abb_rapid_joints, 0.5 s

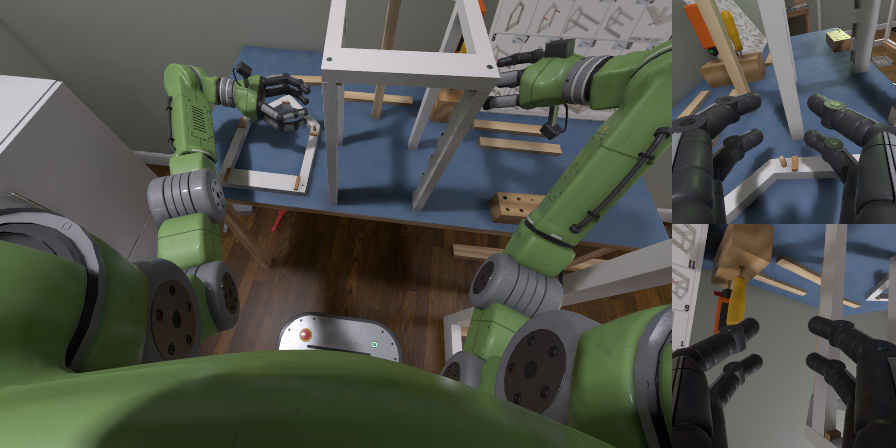R joints 22 -9 81 71 85 -121 -85, 593 -222 223, 72 44 -54, -58 81 -11, 40, tips 18 -28 147, 18 28 147, -18 28 147, -18 -28 147. L joints 22 20 59 16 131 -136 41, 606 154 112, 10 -98 -19, -97 -6 -22, 38, tips 18 27 147, 18 -27 147, -18 -27 146, -18 27 147. Torso joints 492. Base. Camera 95 8 558, 43 6 -90, 13 -99 0
T_ROB_R: MoveAbsJ [22.3,-8.6,81.2,71.0,84.7,-120.8,-85.4], vmax, fine, tool0;
T_ROB_R: g_MoveTo 40.5;
T_ROB_R: Set_thumb [18.4,-28.0,146.7];
T_ROB_R: Set_index [18.4,28.4,147.0];
T_ROB_R: Set_middle [-18.4,28.2,146.7];
T_ROB_R: Set_ring [-18.4,-28.5,146.5];
T_ROB_L: MoveAbsJ [22.0,20.4,59.2,16.5,131.4,-136.1,40.9], vmax, fine, tool0;
T_ROB_L: g_MoveTo 38.3;
T_ROB_L: Set_thumb [18.4,27.0,146.8];
T_ROB_L: Set_index [18.4,-27.3,146.9];
T_ROB_L: Set_middle [-18.4,-27.0,146.3];
T_ROB_L: Set_ring [-18.4,27.2,146.5];
Set_torso [492.2];
Set_base [0.0,0.0,0.0];

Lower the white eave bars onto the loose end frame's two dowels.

T_ROB_R: MoveAbsJ [24.5,4.0,80.3,45.4,100.5,-131.7,-56.0], vmax, fine, tool0;
T_ROB_R: g_MoveTo 39.0;
T_ROB_R: Set_thumb [18.4,-27.7,146.9];
T_ROB_R: Set_index [18.4,27.4,147.0];
T_ROB_R: Set_middle [-18.4,27.9,146.7];
T_ROB_R: Set_ring [-18.4,-27.9,146.5];
T_ROB_L: MoveAbsJ [16.9,20.8,50.5,20.1,137.6,-130.7,48.3], vmax, fine, tool0;
T_ROB_L: g_MoveTo 38.8;
T_ROB_L: Set_thumb [18.4,27.7,146.7];
T_ROB_L: Set_index [18.4,-27.3,147.0];
T_ROB_L: Set_middle [-18.4,-26.8,146.4];
T_ROB_L: Set_ring [-18.4,27.0,146.6];
Set_base [0.0,0.2,0.0];
